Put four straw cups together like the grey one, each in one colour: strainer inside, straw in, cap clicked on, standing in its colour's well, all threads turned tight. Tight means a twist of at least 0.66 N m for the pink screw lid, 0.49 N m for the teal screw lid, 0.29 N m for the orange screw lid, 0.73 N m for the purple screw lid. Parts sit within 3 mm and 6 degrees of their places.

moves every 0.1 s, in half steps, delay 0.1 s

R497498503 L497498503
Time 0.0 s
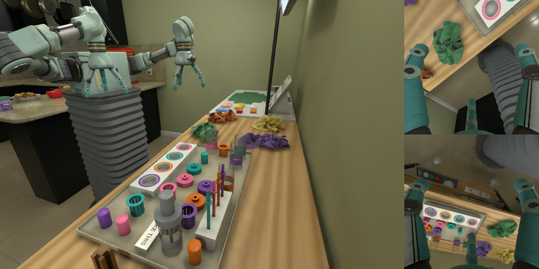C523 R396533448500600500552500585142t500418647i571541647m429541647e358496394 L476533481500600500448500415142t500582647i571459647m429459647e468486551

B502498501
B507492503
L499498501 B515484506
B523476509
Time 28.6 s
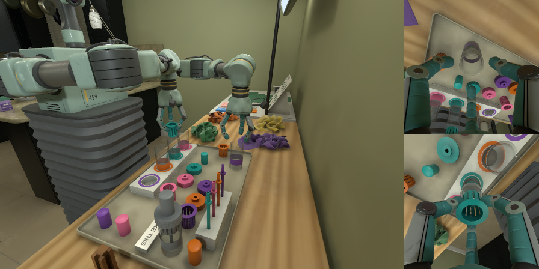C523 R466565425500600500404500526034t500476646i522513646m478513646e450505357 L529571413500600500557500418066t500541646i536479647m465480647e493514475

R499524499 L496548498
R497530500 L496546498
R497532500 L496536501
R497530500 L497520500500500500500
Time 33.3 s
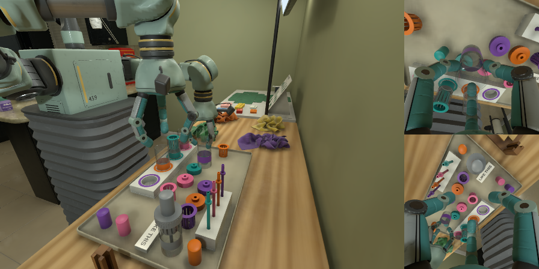C523 R478538340500600500404500526063t500461646i535520647m466520646e412485315 L495571400500600500543499410045t500530646i526485646m472484646e493518471

L375480456500516500500e483504436
L375480456500518500500e479508432
R497496503500500500500 L375482456499518501500e476506429
L375484456499516501500e471506423
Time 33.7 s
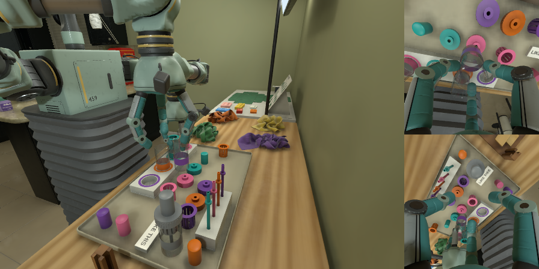C523 R478537337500600500404500526063t500461646i535520647m466520646e411485315 L474568392500600500534500406045t500530646i526485646m472484646e490518462

L381492459500516500500
R498498504 L391502463500514500500
L413514469500512500500
L441524481499508501500
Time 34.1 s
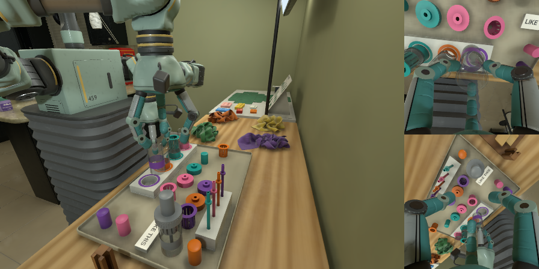C523 R478537337500600500404500526063t500461646i535520647m466520646e411484315 L454568384500600500525500403045t500530646i526485646m472484646e484519447

L466524491499506501500
hold
hold
hold
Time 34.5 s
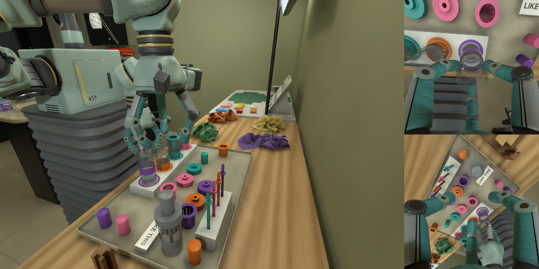C523 R478537337500600500404500526063t500461646i535520647m466520646e411484315 L450571383500600500522500402045t500530646i526485646m472484646e482521444

hold
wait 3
R498498507 L503498506
hold
hold
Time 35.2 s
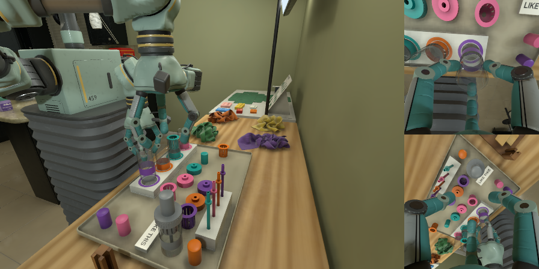C523 R478537337500600500404500526063t500461646i535520647m466520646e411484315 L450571383500600500522500402045t500530646i526485646m472484646e482522444

L498496504i483512492m520510492
R498496504
hold
hold
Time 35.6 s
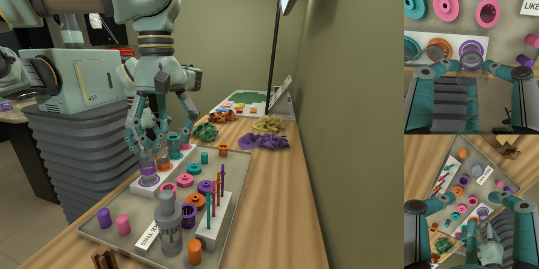C523 R478537338500600500404500526063t500461646i535520647m466520646e411485315 L450571383500600500522500402045t500531646i526485646m473484646e483522445

L496504504
L494512506500502500500
L494518506500512500500
L496518504500524500500
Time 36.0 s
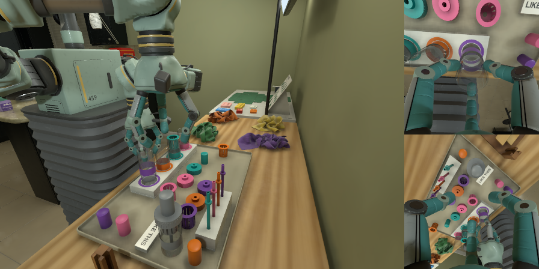C523 R478537338500600500404500526063t500461646i535520647m466520646e412484315 L449572383500600500522500402045t500531646i526486646m473484646e483522445

L497516503500536500500
L498514504500542500500
L500512503500546500500
L500514503500546500500
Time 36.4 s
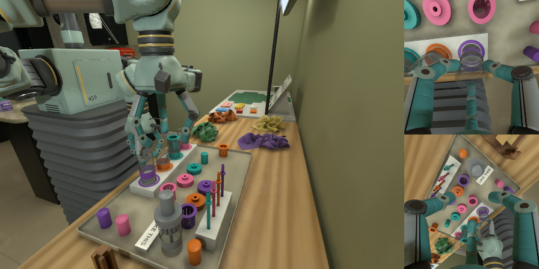C523 R478537338500600500404500526063t500461646i535520647m466520646e412484315 L449576383500600500502500400045t500531646i526486646m473484646e483523445

L500516503500538500500i482510493
L498520504500526500500
L498520504
L497516503
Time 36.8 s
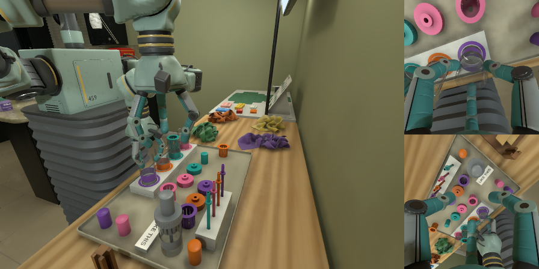C523 R478537338500600500404500526063t500461646i535520647m466520646e412484315 L449579383500600500481500402045t500530646i526485646m473484646e483523445

L499510501
hold
hold
hold
R495490510506488497500t500495500i504502500m496502500 L498498504t500493498i490506497m510506497
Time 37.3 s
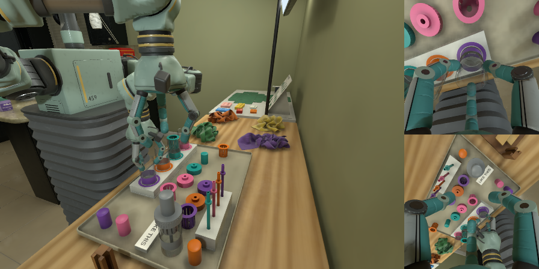C523 R478537338500600500404500526063t500461646i535520647m466520646e412484315 L449581383500600500481500402045t500530646i526485646m473484646e483524445

R491480517513474493500 L498496504t500501500i499500500m501500500
R484468526524452488500i503502500 Lt500501500i501499500m499499500
R478458535532438481500 L497494503t500502500i502499500m498499500
R476452542538428473500 L497478503t500503500i503498500m497498500e501496501
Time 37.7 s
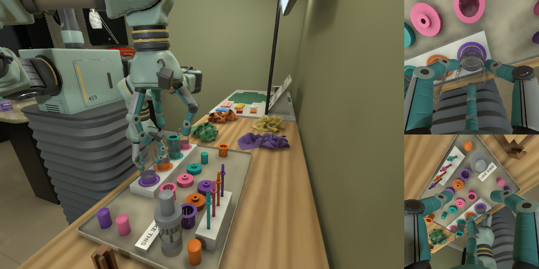C523 R477534340503600509401503510071t500456646i538522647m462522646e409485313 L449580383500600500481500402049t500532646i528484647m471483646e483523445

R475448543538424467500 L500458503t500508500i508495500m493496500
R476448545536424460500 L506442506499492499500t500510500i510494500m492495500
R475448546534424457500 L514436512499482499500t500508500
R475450546531426451500 L537444528500464500500m496498500
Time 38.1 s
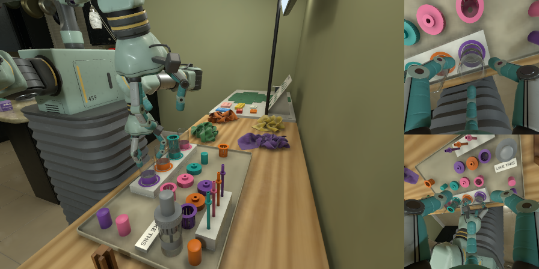C523 R473525349514592535410527467071t500456646i538522647m462522646e400490307 L450573384500600500484500401069t500542646i537479647m463479646e483519446

R475450546531430448500 L561454544500446500500
R476450545528432443500 L588468560500432500500
R476450545528436440500 L601478569500422500500
R476450545526438434500 L608490574500420500500e533512596
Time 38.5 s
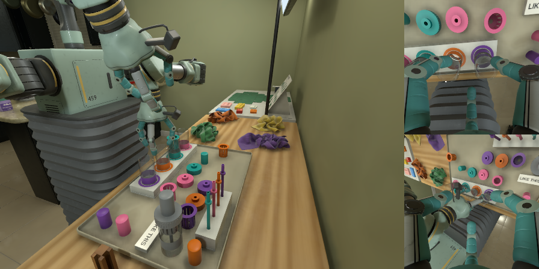C523 R470517356523579557441558443071t500456646i538522647m462522646e394496303 L462567392500600500518500402072t500544646i538478647m462478646e488517457

R475450546524442433500 L607502575500418500500e526524591
R475452546523446428500 L603520571500420500500
R475450546522450424500 L593538563501420499500
R475452546522454421500 L575566553501422499500
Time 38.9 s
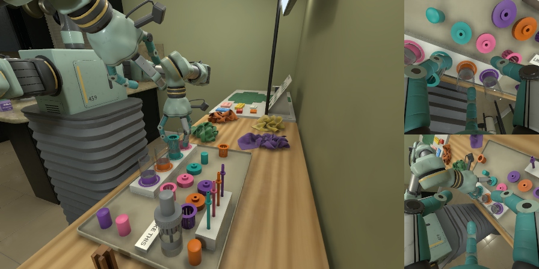C523 R467509363529562573482578440072t500456646i538522647m462522646e390502301 L478568402500600499556500417072t500544646i538478647m462478646e492520468

R475452546519460418500 L554588540501426499500
R475452546518464417500 L532600525500442500500
R476452547518468414500 L515600513500458500500
R476452547516474413500 L504582507e490552507
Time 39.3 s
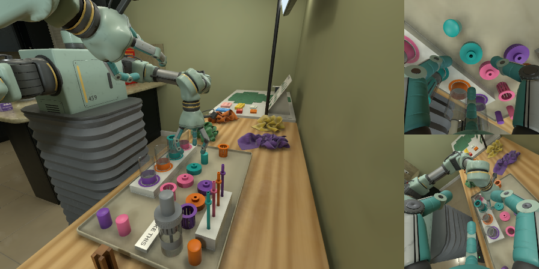C523 R463501370534539585533580450072t500456646i538522647m462522646e385510299 L487582408500600500584500445072t500544646i538478647m462478646e492530477

R476454547516478413500 L498562504e493532501
R476456545516484416500 L499534501
R479458542515490423500
R484466535512494437500
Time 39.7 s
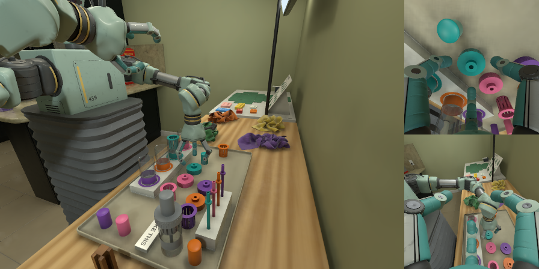C523 R459493378536514592573557463072t500456646i538522647m462522646e383520298 L487593408500600500587500451072t500544646i538478647m462478646e491537478

R488476525508498454500
R493486515
R495492510 L498496504500498500500
hold
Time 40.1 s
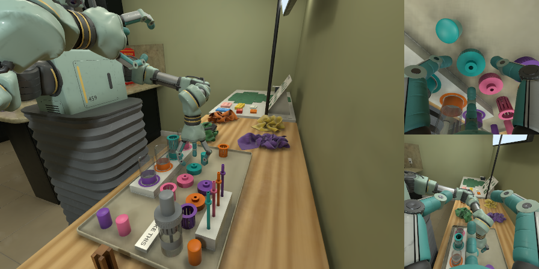C523 R458489381537500593586539466072t500456646i538522647m462522646e384527299 L487593408500600500587500451072t500544646i538478647m462478646e491537478

hold
hold
L499508501
L499522501
L499536501
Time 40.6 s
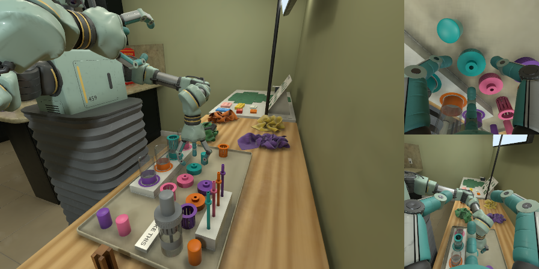C523 R458489381537500593586538466072t500456646i538522647m462522646e384527299 L487593408500600500587500451072t500544646i538478647m462478646e491537478

L497544503
L497540503
L497532503
L499518501
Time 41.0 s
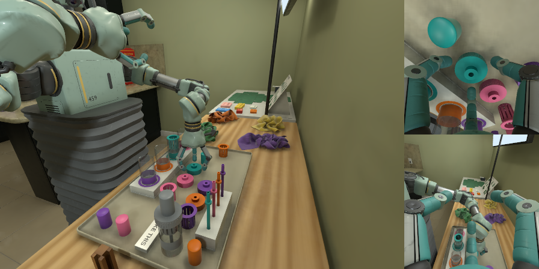C523 R458489381537500593586539466072t500456646i538522647m462522646e384527299 L487600408500600500587501451072t500544646i538478647m462478646e489542478

hold
hold
hold
hold
Lt500492500i493504500m507504500
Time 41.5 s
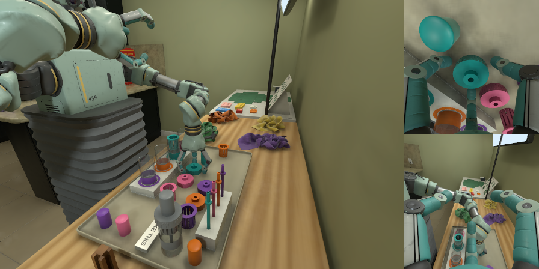C523 R458489381537500593586539466072t500456646i538522647m462522646e384527299 L487602408500600500587500451072t500544646i538478647m462478646e489543478

L500498503t500489500i490506500m510506500
L500500503t500489500i490506500m510506500
Lt500497500i495503499m505503499
Lt500491497i486508495m514508495
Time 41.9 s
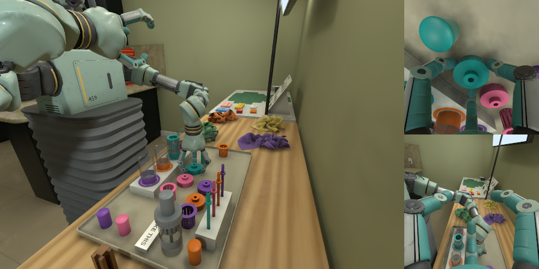C523 R458489381537500593586539466072t500456646i538522647m462522646e384527299 L487602408500600500587500451056t500535647i532482647m469482647e489543478

Lt500482493i475514489m524514489
Lt500477491i471517486m529516486
Li471516486
hold
L497494503499500499500t500479492
L497476503
L497454503499492499500
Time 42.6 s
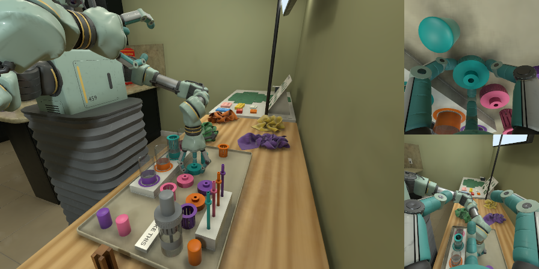C523 R458489381537500593586539466072t500456646i538522647m462522646e384527299 L487603408500600500587500451053t500533645i530483646m470483646e489543478

L498420504497464494500e514454500
L493396507495432491500e517440503
L488376511492406488500e520426506
L480370516489394488500e517426506
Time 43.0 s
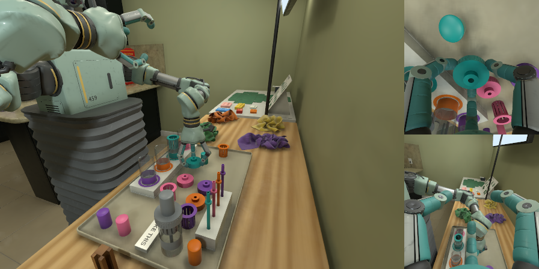C523 R458489381536500593586539466072t500456646i538522647m462522646e384527299 L487590408504600498596496472053t500533645i530483646m470483646e491534479

L467374526488390490500e515426513
L454386536485392490500e511430512
L444410545485400493500e508440517
L435438551483410494500e505458520
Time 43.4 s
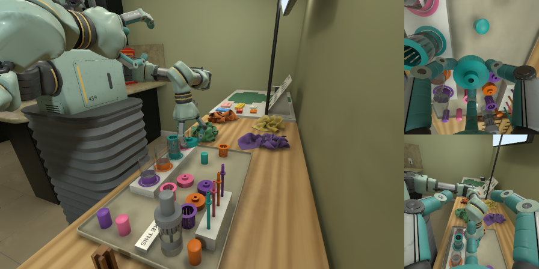C523 R458489381537500593586539466072t500456646i538522647m462522646e384527299 L482570412512599495594490532053t500533645i530483646m470483646e494523482

L431464555485418495500e505470523
Re503498500 L428482557485422495500e502482517
L429500559483422497500e501492516
L432512556483426497500e501510510
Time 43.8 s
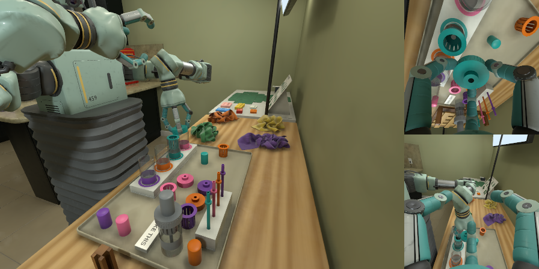C523 R458489382536500593586539466072t500456646i538522647m462522646e384527299 L471564420518598493569492572053t500533645i530483646m470483646e494518485

L449524542483436497500
L468530527487452498500
L485522514492470500500
L496510507
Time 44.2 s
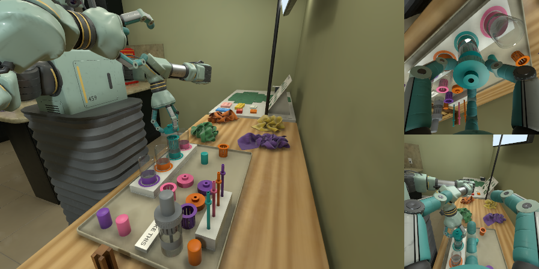C523 R458489382537500593586538466072t500456646i538522647m462522646e384527299 L463568427522597492542498591053t500533645i530483646m470483646e494521485

hold
hold
hold
L497508500
L497518500
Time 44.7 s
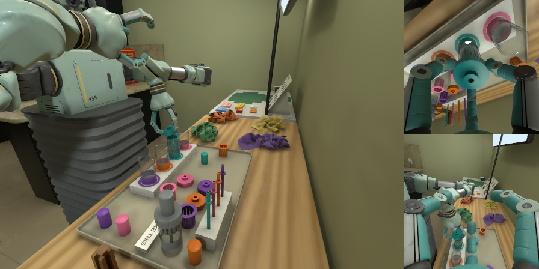C523 R458489381537500593586539466072t500456646i538522647m462522646e384527299 L463569427523597491536500593053t500533645i530483646m470483646e494523485

L497522500
L500516500m529515487
L503508500
L507502499
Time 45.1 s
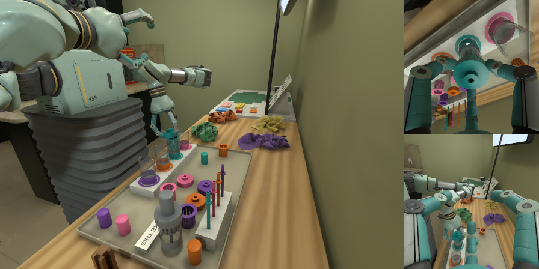C523 R458489381537500593586539466072t500456646i538522647m462522646e384527299 L463573427523597491537500593053t500533645i530483646m470483646e493526485

L511500497
L511498497501500501500
L511500497505500511500
L511502497509500524500
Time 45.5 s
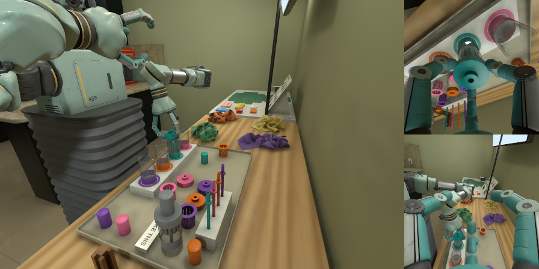C523 R458489381537500593586539466072t500456646i538522647m462522646e384527299 L465573426522597492537500593053t500533645i530483646m470483646e493526486

L510506499512500536500
L508508500513500537500
L503512503509500527500
L497514503
